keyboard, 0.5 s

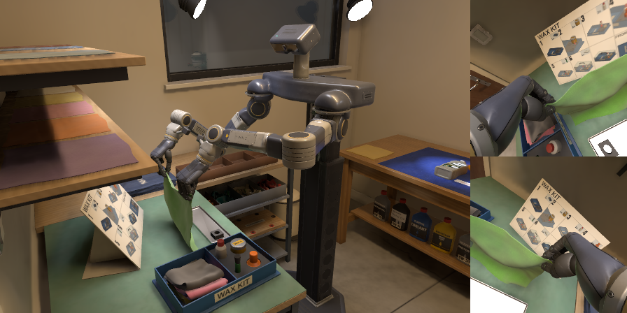R -303 532 1235, 8 99 -11, -84 1 -54, 0, tips 16 38 125, 25 49 125, 5 48 126, -10 43 56, -22 41 51. L -178 531 1033, -4 100 8, 88 0 47, 0, tips 14 -39 125, 24 -49 125, 4 -47 126, -10 -43 56, -22 -42 51. Base. Camera 1576, -1 35 94, 100 3 0

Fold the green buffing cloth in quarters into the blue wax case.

R> a13 f13 s8 L> a12 f13 s7
